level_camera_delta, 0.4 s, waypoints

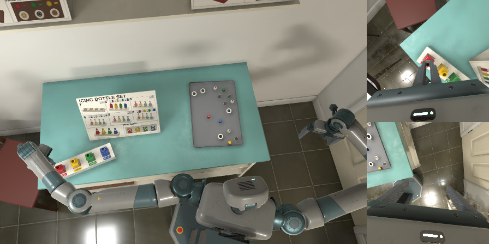R 671 1339 438, 0 100 0, 96 0 -27, 128. L -661 1515 345, 0 100 0, 36 1 93, 13. Base. Camera 1659, 2 93 36, 100 -2 0

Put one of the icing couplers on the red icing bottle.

R501500500500500500500 L510510498501501500487 B500500500
